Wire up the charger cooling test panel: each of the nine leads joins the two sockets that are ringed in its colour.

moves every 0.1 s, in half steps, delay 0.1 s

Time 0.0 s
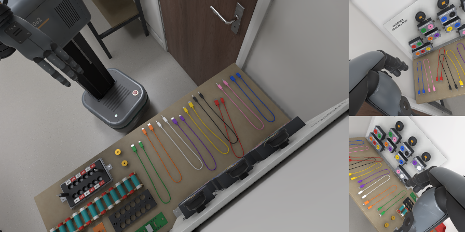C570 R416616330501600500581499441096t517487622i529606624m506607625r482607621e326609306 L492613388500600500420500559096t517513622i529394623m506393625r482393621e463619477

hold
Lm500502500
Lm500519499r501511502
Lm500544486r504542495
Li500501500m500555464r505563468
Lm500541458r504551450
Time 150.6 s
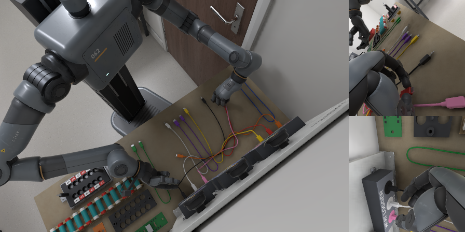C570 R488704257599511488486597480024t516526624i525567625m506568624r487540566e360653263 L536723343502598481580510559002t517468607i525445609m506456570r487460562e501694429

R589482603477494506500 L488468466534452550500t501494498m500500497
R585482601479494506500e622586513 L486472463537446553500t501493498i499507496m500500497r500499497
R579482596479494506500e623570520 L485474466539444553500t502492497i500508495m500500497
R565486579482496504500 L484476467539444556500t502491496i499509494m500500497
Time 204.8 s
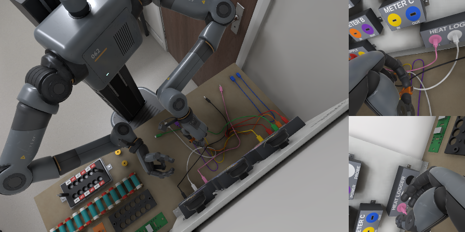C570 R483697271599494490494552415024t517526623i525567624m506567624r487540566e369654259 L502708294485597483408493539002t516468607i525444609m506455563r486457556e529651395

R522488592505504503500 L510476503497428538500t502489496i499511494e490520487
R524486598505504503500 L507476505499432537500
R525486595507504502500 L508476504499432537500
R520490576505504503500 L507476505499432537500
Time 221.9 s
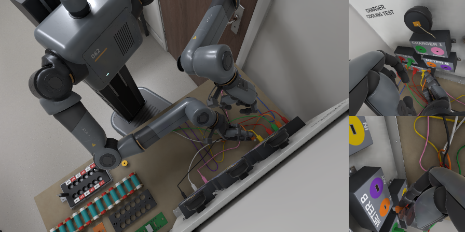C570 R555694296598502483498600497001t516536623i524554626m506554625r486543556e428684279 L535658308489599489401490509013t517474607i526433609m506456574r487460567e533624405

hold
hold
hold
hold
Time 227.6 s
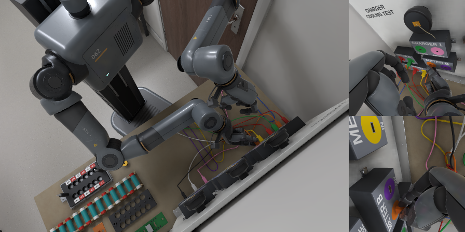C570 R558694291598509482490599497001t514537623i524554626m506554625r486543556e432680278 L535658308489599489401490509013t517474607i526433609m506456574r487460567e533624405

Rt510548470
Rt508539479i498478490m500481488r500499502
R498500504t504515494i500498497m500497495r500499505
Rt502493500i501508498m500511499r500497507
R494502502t502489501i501511499m500512500r500498507
R484502502t501487501i501513499m500512500r500500506
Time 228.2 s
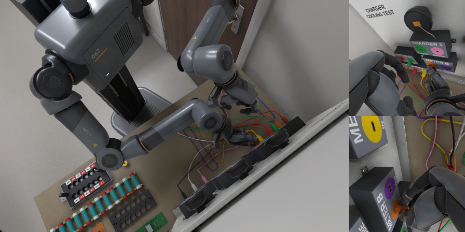C570 R558694292598509482491600497008t516535623i525558624m506560624r487540562e432680278 L535658308489599489401490509013t517474607i526433609m506456574r487460567e533624405

R465498504498502501500t500492501i501508500m500505500r500500504 L494502499500502500500
R445494508t500498500i500503500m500501500 L486510498500504497500
R431492509497498500500t500501500 L464528500503512495500
R424492504492494496500i500499500m500499500 L442548500504520492500
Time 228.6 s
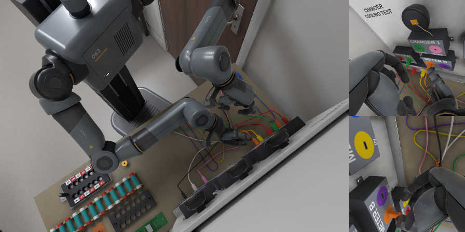C570 R549693293598509482490599496026t517525624i525568624m506568624r487540567e427682276 L533660308490599490401491511013t517474607i526433609m506456574r487460567e533624405

R413492490478488492500i500499500 L419568500507528489500
R403490474464480487500 L403580500508534488500
R393488462454472483500e360474458 L398586499507538487500e496526470
R390486457447468481500 L398584499507538487500
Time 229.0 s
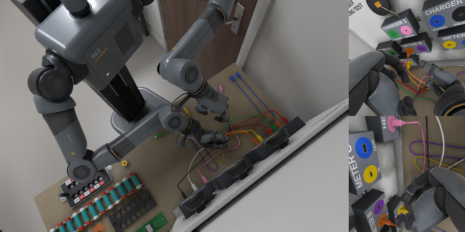C570 R530691290600500492498597476024t517526624i525567624m506567624r487540567e407682268 L515675308497600496406498533013t517474607i526433609m506456574r487460567e533630402

R392484458445466479500 L399582501507536487500
R398484458447468481500 L402582501508534488500
R416488465454472483500 L403584500508534488500e479528438
R435492475463478486500 L402586501507536487500
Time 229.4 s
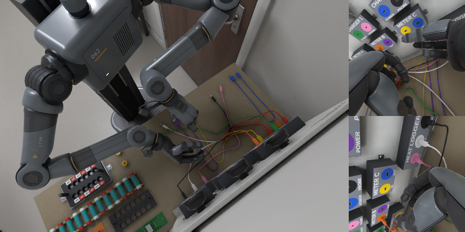C570 R506687281598488517520579443024t517526624i525567624m506567624r487540567e375669263 L493694308507600502418505557013t517474607i526433609m506456574r487460567e531636392

R462496484478486492500 L402586501507536487500
R484500492490494497500 L404584502507534489500
L424578501505528491500e461534444
R500500497 L450570501503520495500e469526461
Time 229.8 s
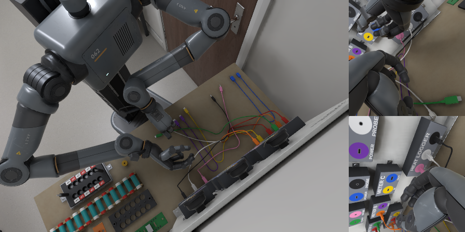C570 R499687279595487528529570434024t517526624i525567624m506567624r487540567e363662265 L473712309518598504436508577013t517474607i526433609m506456574r487460567e524644377

L473550501502510499500
L491530502
L498514501500500500500
hold
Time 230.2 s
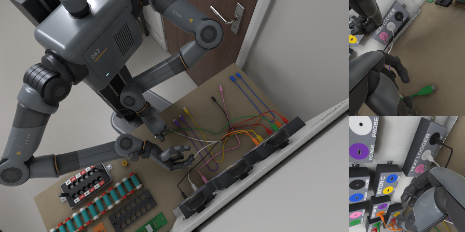C570 R499686278595487528529570434024t517526624i525567624m506567624r487540567e362662265 L468722309520598504441509581013t517474607i526433609m506456574r487460567e519649372

L500500500
R500500500
L500502500
L495508497500504500500
L489516493500506500500
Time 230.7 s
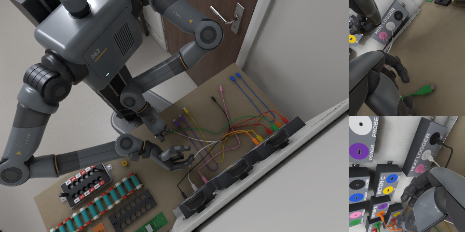C570 R499686279595486528529570434024t517526624i525567624m506567624r487540567e362663265 L468722309520598504442509581013t517474607i526433609m506456574r487460567e519649372

L484526490500508500500
L482532486500510500500
L487530490
L495526497500504500500e492506493
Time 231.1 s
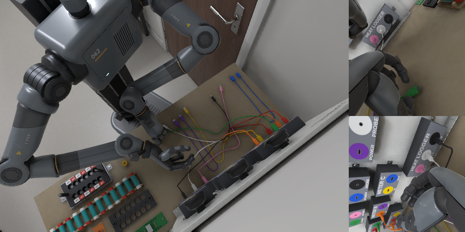C570 R499686278595486527529570434024t517526624i525567624m506567624r487540567e362663265 L464728306521598503447509584013t517474607i526433609m506456574r487460567e516652370

L500518500
L500512500
hold
Lt501500501
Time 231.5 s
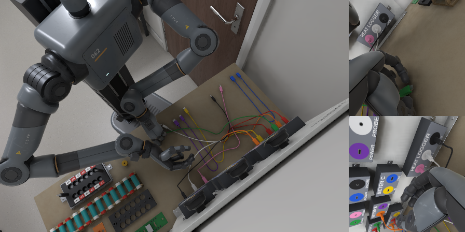C570 R499686279595486528529570434024t517526624i525567624m506567624r487540567e362662265 L464731306521598503448509585013t516474607i526433609m506456574r487460567e515653369

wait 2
Lt501496501i499505500
hold
Li499505500
Li499505500
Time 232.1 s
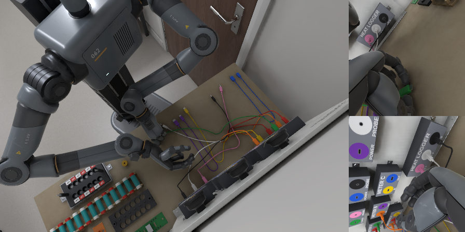C570 R499686279595486528529570434024t517526624i525567624m506567624r487540567e362663265 L464731306520598503448508585008t516471607i525438609m506456574r487460567e515653369

Lt501498500i499505500
Lt501498500i500505500
Lt501497500i500505500
Lt501502500i500503500
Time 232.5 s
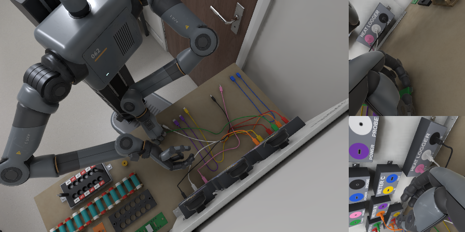C570 R499686279595486528529570434024t517526624i525567624m506567624r487540567e362663265 L464731306520598503448509585003t517469607i525443609m506456574r487460567e515653369

Lt501498499i500503498r500500499
Lt502493497i500506496m500500497r500500497
Lt502490497i500508495
Lm500500497r500500497
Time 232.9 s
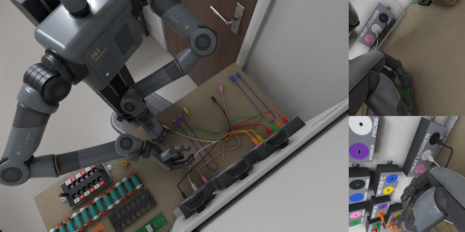C570 R499686279595486528529570434024t517526624i525567624m506567624r487540567e362663265 L464731306520598503448509585002t517469606i525444608m506456573r487460565e515653369

Lt501489497i499510495m500500497r500500497
Lm500500497r500500497
Lm500500497r500500497
hold
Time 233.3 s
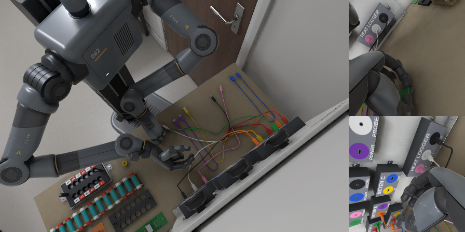C570 R499686279595486528529570434024t517526624i525567624m506567624r487540567e362662265 L464731306520598503448509585002t517468607i525444609m506456569r487460561e515653369

Lt502490496m500500497r500499497
hold
L501502502
L501498502m500500497r500499499
L503486500
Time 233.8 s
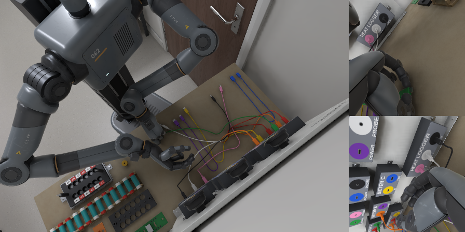C570 R499686279595486528529570434024t517526624i525567624m506567624r487540567e362663265 L464731306520598503448509585002t517468607i525444609m506456566r487459558e515653369

L500468500t502491497i500509495m500499498r500499499
L507452502497494502500t501495498i499506497r500499499
L519438505492484506500i500505497e522474518
L536430507487470510500
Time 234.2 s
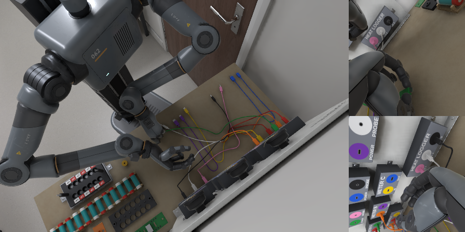C570 R499686278595486528529570434024t517526624i525567624m506567624r487540567e362662265 L464725306520598502446509584002t517468607i525445609m506455563r486457557e517651370

L557428511480456516500
R494500505497504500500 L571430515473446521500t502494498i500506496
R481500515494512499500 L578428518470438524500t502493497i500507495e536502571
R462502530489526499500e483534526 L571430513471436525500t502492497i500508495
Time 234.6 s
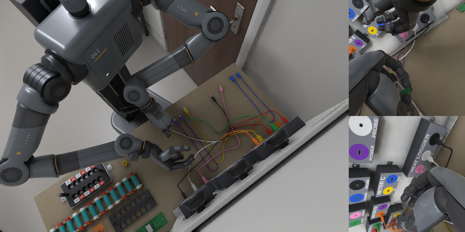C570 R499687279595487527528569433024t517526624i525567624m506567624r487540567e362663266 L475710308508599492423512562002t516468607i525444609m506455563r486457556e524649381

R444502542480538498500e479556542 L562436502476438527500t501491496i499509494
R430500547478546497500e483574559 L547450486479440532500t502490496i499510494
R426500551476550496500 L530464464481442538500
R433500548479546496500 L515474448484442544500
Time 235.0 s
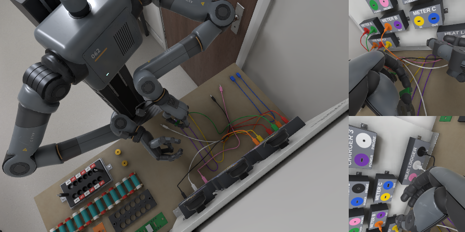C570 R488687286599488503510560420024t517526624i525567624m506567624r487540567e358673274 L489696308494596474402499519002t516468607i525445609m506455563r486457556e528651392

R449500538483536498500 L510478441483444546500
R469500525489524499500 L507480441483446546500
R486500511 L505482445485450542500e475530471
R497502502499502498500 L502486455486458534500e479520476
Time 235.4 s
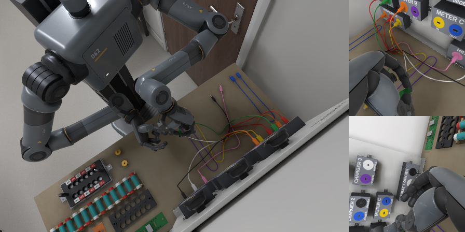C570 R476687293596485478488549414024t517526624i525567624m506567624r487540567e358686287 L491690295477587456409465479002t517468607i525445609m506455563r486457556e523661387

R500500500 L501490469490472523500
L502494483494484512500
Lt501491497i499509495
L500498500498500501500t501495498i499506496
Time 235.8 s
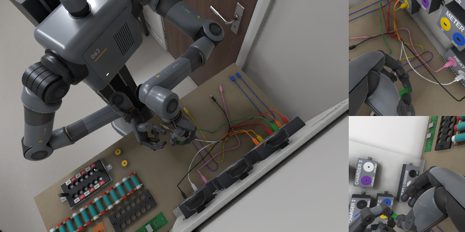C570 R475687293596485477487549414024t517526624i525567624m506567624r487540567e358686287 L491688287472578445424447463002t517468607i525445609m506455563r486457556e519664383

Lt501496499i500505497
hold
hold
hold
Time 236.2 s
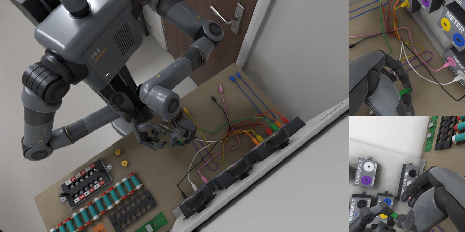C570 R476687293596484477487549414024t517526624i525567624m506567624r487540567e358686287 L491687287472578444424446463002t516468607i525444609m506455563r486457556e519664383

L501500502
hold
hold
hold
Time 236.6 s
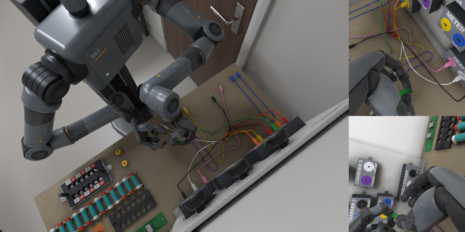C570 R476687293596484477487549414024t517526624i525567624m506567624r487540567e358686287 L491687287472578444424446463002t516468607i525444609m506455563r486457556e520664383

hold
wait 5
R510504497499504498500
R522506493498508497500
R538508490497510492500
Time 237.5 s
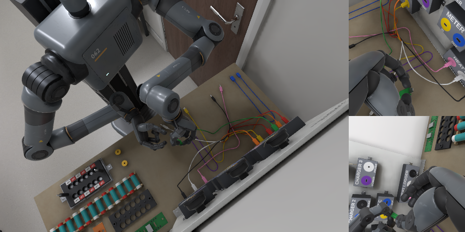C570 R476687293596484476487549414024t517526624i525567624m506567624r487540567e359687288 L491687287472578444424446463002t516468607i525444609m506455563r486457556e520664383

R548508487497510492500
R547506488496508495500
R538504490
R523502494500502500500
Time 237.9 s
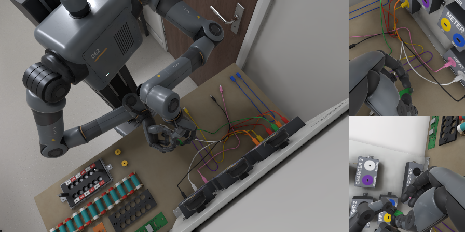C570 R486689290593479470483547414024t517526624i525567624m506567624r487540567e369695291 L491687287472578444424446463002t516468607i525444609m506455563r486457556e519664383

R513500497
hold
hold
hold
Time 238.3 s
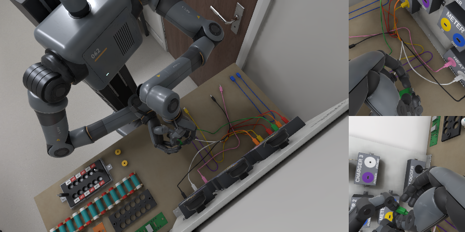C570 R489689289593479469482547414024t517526624i525567624m506567624r487540567e373697291 L491687287472578444424446463002t516468607i525444609m506455563r486457556e519664383

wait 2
R500498500t500505500i500496500m500495500
R502498499
Rt500505500i500496500m500495500
Rt500504500i500496500m500495500
R500498500t500502500i500496500m500495500
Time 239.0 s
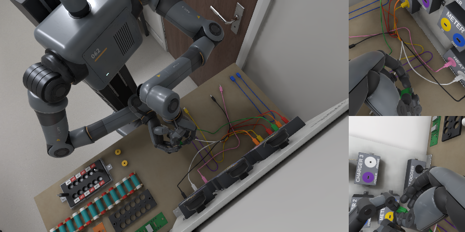C570 R489689289593479469482547414016t517530624i525563624m506562624r487540567e373697291 L491687287472578444424446463002t516468607i525444609m506455563r486457556e520664383

Rt500499500i500496500m500495500
Ri500496500m500495500
Ri500496500m500495500
Ri500495500m500495500
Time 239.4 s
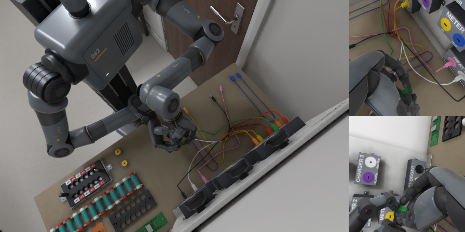C570 R489688289593479469482547414010t517531624i525559625m506556625r487540567e373697291 L491687287472578444424446463002t516468607i525445609m506455563r486457556e519664383

Ri500495500
Rt500501500i500498500m500499500
Rt501517495i499493497m500494496r500500498
Rt503528489i499488494m500489493r500500497 Lt501497499i500503498
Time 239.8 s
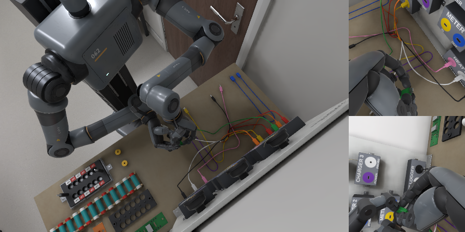C570 R489688289593479469482547414007t517530624i524555625m506552625r487540567e373697291 L491687287472578444424446463002t516468607i525445609m506455563r486457556e520664383

Rt504531487i499485493m500486492r500500497 Lt500499500i500501500
Ri499485493r500500497 Lt500501500i500499500
R500500500i499484493m500485492r500500497 Lt500502500i500498500
Rr500500497 Lt500502500i500497500
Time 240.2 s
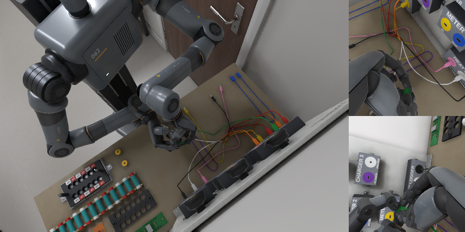C570 R489688289593479469482547414002t517535623i524554624m506552624r487540563e373697291 L491687287472578444424446463003t516469608i525444609m506455563r486457556e519664383

Rr500500497 Lt500503500i500497500
Lt501507500i501491500m500501503r500501503
Rr500501497 Lt501505500m500502507r500501505
Lt501501500m500502507r500501505
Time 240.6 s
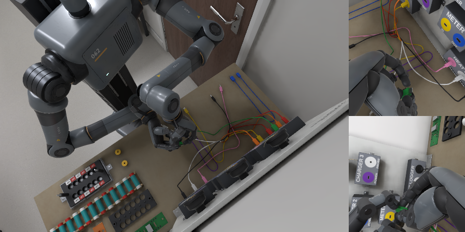C570 R489688289593479469482547414002t517534623i524554624m506551624r487540560e373697291 L491687287472578444424446463010t516473608i525439609m506455564r486457557e520664383

Lm500500507r500501505
Rr500501499 Lm500499505r500501505
L501498502r500501504
L502490506m500500502
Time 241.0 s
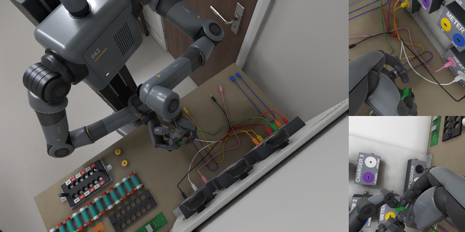C570 R489688289593479469482547414002t517534623i524554624m506551624r487541557e373697291 L491687287472578444424446463013t517474608i526434609m506457573r487459564e520664383

L508478517m500500501
L510470523r500500501
L509472521
L506480513
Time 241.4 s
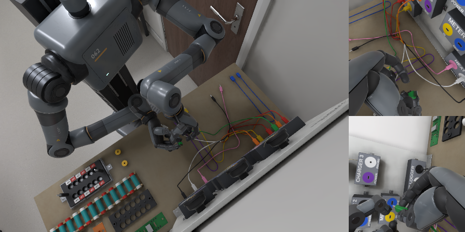C570 R489688289593479469482547414002t517534623i524554624m506551624r487542557e373697291 L493683290472578444424446463013t517474608i526433609m506456575r487460566e521664385

L504490505
R500500500
L500500500
hold
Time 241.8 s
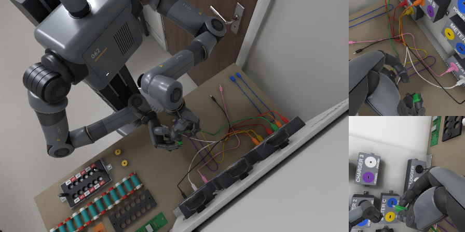C570 R489688289593479469482547414002t517534623i524554624m506551624r487542557e373697291 L494681292472578444424446463013t517474608i526433609m506456575r487460567e521663386

R500496500 L498496501
R500486500e500486497 L500486500e502484499
R500470500e500468497 L500470500e502466499
R498456501e500458500 L500456500e502454499
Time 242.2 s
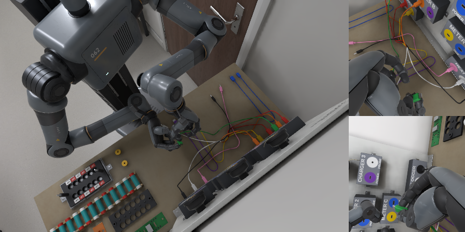C570 R490686289593479469482547414002t517534623i524554624m506551624r487542557e373696291 L494678292472578444424446463013t517474608i526433609m506456575r487460567e522662386

R498448501e500458500 L498448501e499454496
R500452500e500458500 L498452501e499456496
R500456500e500458500 L500458500e499458498
R500458500e500458500 L500458500e500458500
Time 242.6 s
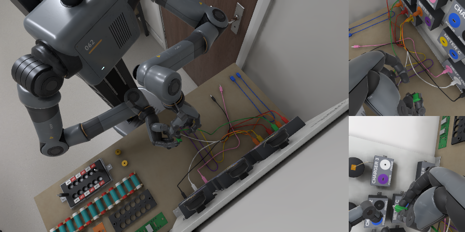C570 R489676289593479469482547414002t517534623i524554624m506551624r487542557e373687291 L493668292472578444424446463013t517474608i526433609m506456575r487460567e522652385

R500464500e500458500 L500462500e500460500
R500474500e498460501 L500474500e500466503
hold
hold
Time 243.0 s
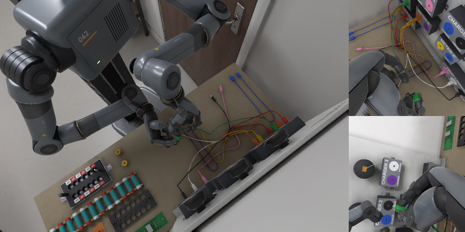C570 R489669289593479469482547414002t517534623i524554624m506551624r487542557e373678291 L493661292472578444424446463013t517474608i526433609m506456575r487460567e522643386

hold
hold
hold
Re504496489
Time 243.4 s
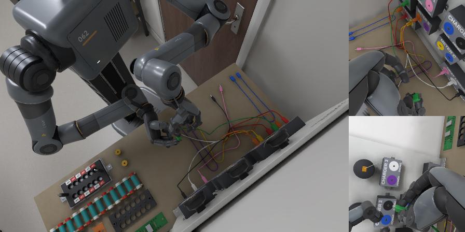C570 R489669289593479469482547414002t517534623i524554624m506551624r487542557e373677291 L494661292472578444424446463013t517474608i526433609m506456575r487460567e522643386

Re520484461
Re533470438
R502500499t504530487m500484490r500501499e541462432
Rt505533484i499482491m500482488e543460435
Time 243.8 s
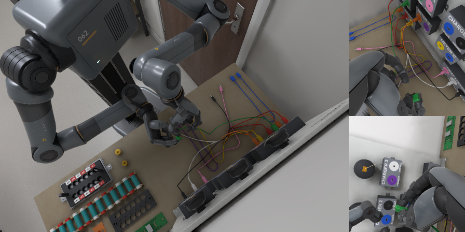C570 R489669289593479469482547414002t517534623i524554624m506551624r487542557e377674284 L493661292472578444424446463013t517474608i526433609m506456575r487460567e522643386

Rt505537481i498480490m500481487e545460441
R500498500t506538480m500480487e546458446
Re548456452
Re548454457
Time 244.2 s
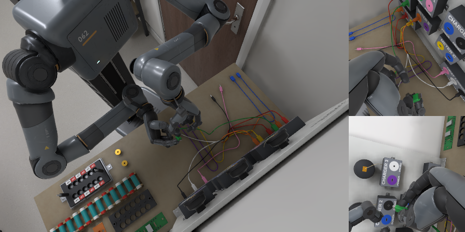C570 R489669289593479469482547414001t517535623i524554624m506551624r486543556e387665271 L493661292472578444424446463013t517474608i526433609m506456575r487460567e522643386

Re539462469
R500500500
hold
hold
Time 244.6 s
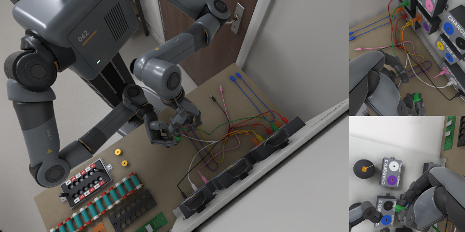C570 R490669289593479469482547414001t517535623i524554624m506551624r486543556e394657264 L494661292472578444424446463013t517474608i526433609m506456575r487460567e522643386

R500498500
hold
R508500501504500499500 L508496504503504498500t500501500i500498500
R520502502509498498500 L522492508508512494500
R546508507519494498500 L546484517516526488500e529450518
